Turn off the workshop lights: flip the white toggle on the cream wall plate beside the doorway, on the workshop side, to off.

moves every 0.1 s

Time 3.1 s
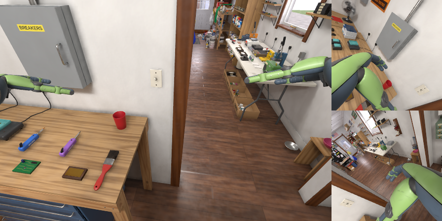C537 R560544338448552568585520549118t515472641i523610644m506610644e601542203 L422556350553548570583488446118t515527641i523390644m506390644e428543203

hold
L503503506502502501500
L508508514504504503500
L514516526507508506500
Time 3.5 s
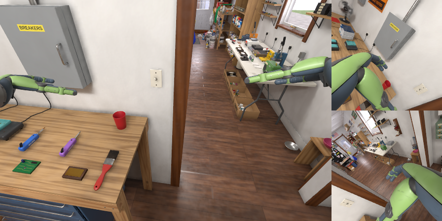C537 R560544338448552568585520549118t515472641i523610644m506610644e601542203 L423557352554547570582492443118t515527641i523390644m506390644e427543204

L520522536510510509500
L525527544511513511500
L528528547512513512500
L529528547512514513500
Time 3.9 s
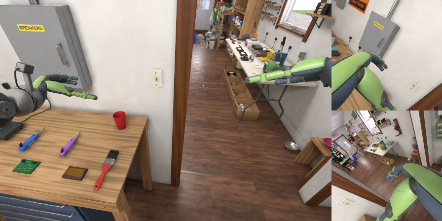C537 R560544338448552568585520549118t515472641i523610644m506610644e601542203 L432566367558546567572511431118t515527641i523390644m506390644e419538215

L530528547512513514500
L531528547511513514500
L532528547510513515500
L533528547510512515500
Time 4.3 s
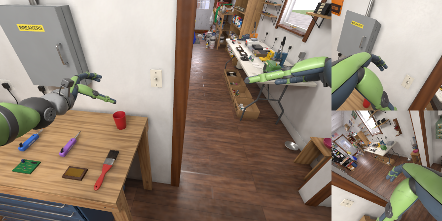C537 R560544338448552568585520549118t515472641i523610644m506610644e601542203 L443577384560548564556532423118t515527641i523390644m506390644e413532236

L534528547510512516500
L535528546510511516500
L536527546510510517500
L536527546510509517500
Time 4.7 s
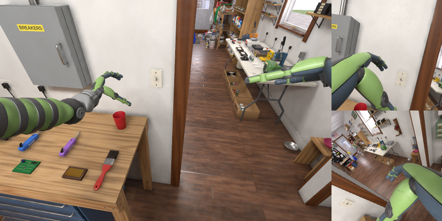C537 R560544338448552568585520549118t515472641i523610644m506610644e601542203 L456587400558553562537551422118t515527641i523390644m506390644e412530261

L536527546510509517500
L536527546510508518500
L535526546511508518500
L533526547511507518500
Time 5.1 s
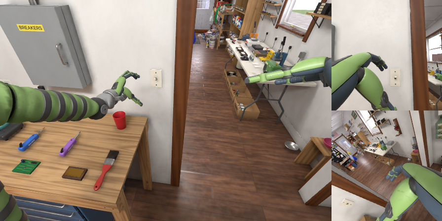C537 R560544338448552568585520549118t515472641i523610644m506610644e601542203 L468597417552558563516566426118t515527641i523390644m506390644e411534285

L531526549512506518500
L528524549512505517500
L524523548511504516500
L517518541509503514500
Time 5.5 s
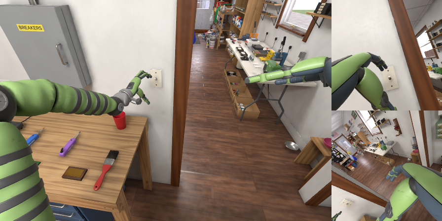C537 R560544338448552568585520549118t515472641i523610644m506610644e601542202 L477606435544559568496576436118t515527641i523390644m506390644e415542307

L511513531508502510500
L506507518505501506500
L502503508
L501500501501500501500
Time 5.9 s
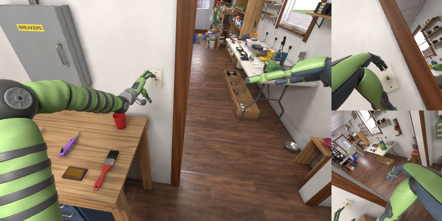C537 R560544338448552568585520549118t515472641i523610644m506610644e601542202 L479609442540559570489579440118t515527641i523390644m506390644e418547315

hold
hold
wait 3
L499497498
hold
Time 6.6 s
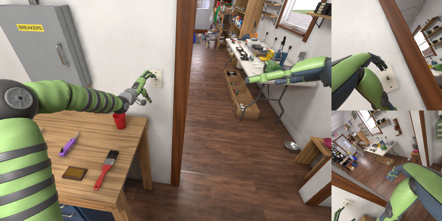C537 R560544338448552568585520549118t515472641i523610644m506610644e601542202 L479609442540559570489579440118t515527641i523390644m506390644e418547316

hold
hold
L500499500
L501500507
L502502515
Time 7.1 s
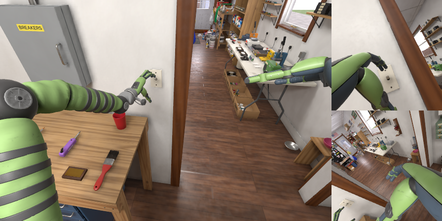C537 R560544338448552568585520549118t515472641i523610644m506610644e601542202 L479608442540558570489579440118t515527641i523390644m506390644e418547316

L503505522
L503507524
L502509522
L502511517
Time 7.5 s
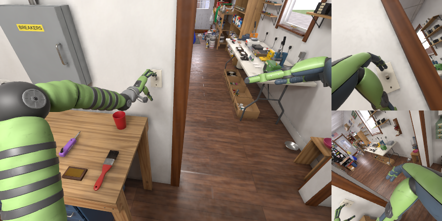C537 R560544338448552568585520549118t515472641i523610644m506610644e601542202 L480611451540559570489579440118t515527641i523390644m506390644e419552322

L501514511
L501516506
L500517503
L500517500
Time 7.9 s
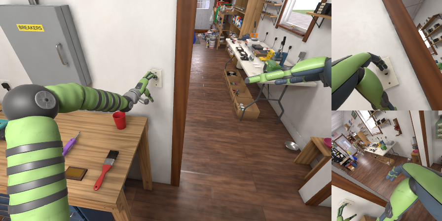C537 R560544338448552568585520549118t515472641i523610644m506610644e601542202 L481616454540558570489580440118t515527641i523389644m506389643e420556327

L499517499
L499516497
L499513495i500503501m500504501
L499507489i500501500
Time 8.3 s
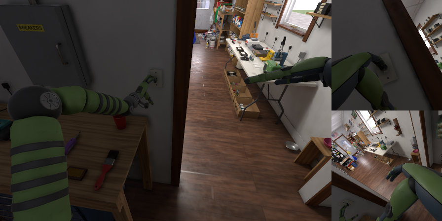C537 R560544338448552568585520549118t515472641i523610644m506610644e601542202 L480621454540558571489580441118t515528641i523390644m506386643e420558329

L498506480m500506501
L497503471m500507501
L495499461m500507501
L493493453
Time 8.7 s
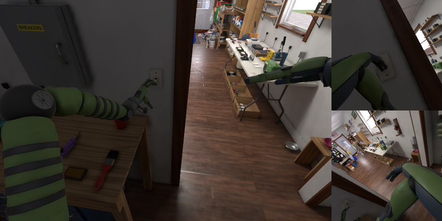C537 R560544338448552568585520549118t515472641i523610644m506610644e601542202 L479623445540558571489580441118t515528641i523390644m506392644e418554324

L492489447m500499500
L492486445m500497500
L492487449
L493487456
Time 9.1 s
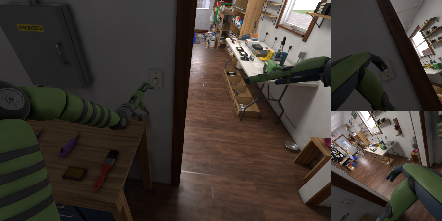C537 R560544338448552568585520549118t515472641i523610644m506610644e601542202 L477619429540558571489580440118t515528641i523390644m506390644e415545311

L495490467
L497492477
L498495487
hold
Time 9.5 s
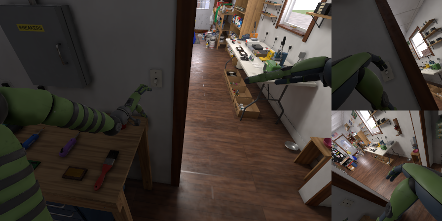C537 R560544338448552568585520549118t515472641i523610644m506610644e601542203 L475616418540558571489580440118t515528641i523390644m506390644e414541304

hold
hold
L500499499
hold
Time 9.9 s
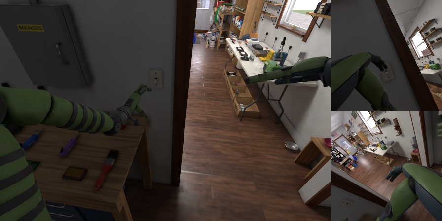C537 R560544338448552568585520549118t515472641i523610644m506610644e601542203 L475616417540559570489579440118t515528641i523390644m506390644e414541303

hold
hold
hold
hold
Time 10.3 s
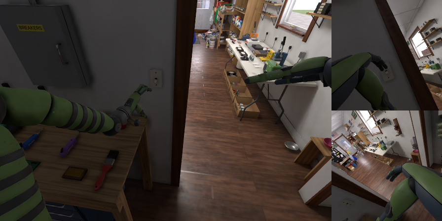C537 R560544338448552568585520549118t515472641i523610644m506610644e601542203 L475616417540559570489579440118t515528641i523390644m506390644e414541303

done
